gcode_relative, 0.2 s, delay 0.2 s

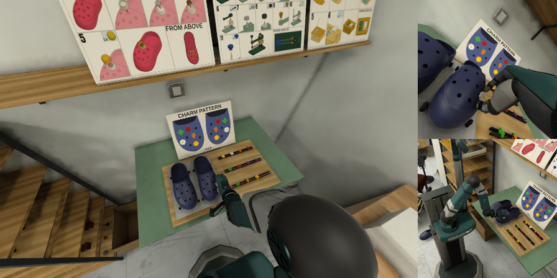R 107 496 919, 0 35 -94, 19 92 35, 17, tips 15 24 125, 15 69 126, 6 44 72. Base. Head 70 50. Camera -34 245 1618, 22 60 -77, 94 -34 0

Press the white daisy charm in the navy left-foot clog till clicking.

G91 G1 X2.8 Y-2.4 Z5.1 A0.0 B0.0 C-0.5 S17.3
